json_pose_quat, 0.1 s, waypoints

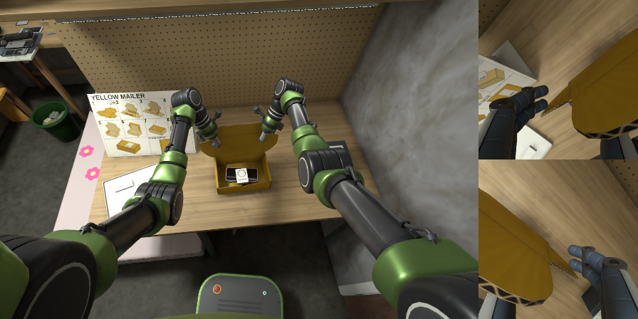R 700 -68 193, 23 4 -97, 84 -52 17, 30, tips 0 -24 145, 12 22 146, -12 23 146. L 651 167 192, 22 5 -97, -56 -81 -17, 29, tips 0 24 145, 12 -23 146, -12 -22 147. Base. Camera 104 6 974, 51 4 -86, 7 -100 0
{"right": {"position": [0.700, -0.068, 0.193], "rotation": [0.038, 0.865, 0.488, 0.109], "gripper": 0.030, "thumb": [0.000, -0.024, 0.145], "index": [0.012, 0.022, 0.146], "middle": [-0.012, 0.023, 0.146]}, "left": {"position": [0.651, 0.167, 0.192], "rotation": [0.056, -0.947, 0.300, -0.099], "gripper": 0.029, "thumb": [0.000, 0.024, 0.145], "index": [0.012, -0.023, 0.146], "middle": [-0.012, -0.022, 0.147]}, "base": [0.000, 0.000, 0.000]}

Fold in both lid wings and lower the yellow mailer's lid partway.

{"right": {"rotation": [0.019, 0.911, 0.404, 0.087], "gripper": 0.029, "index": [0.012, 0.023, 0.146]}, "left": {"position": [0.651, 0.166, 0.193], "rotation": [0.035, -0.974, 0.208, -0.080], "thumb": [0.000, 0.024, 0.146], "index": [0.012, -0.023, 0.147], "middle": [-0.012, -0.023, 0.147]}, "base": [0.000, 0.001, 0.000]}
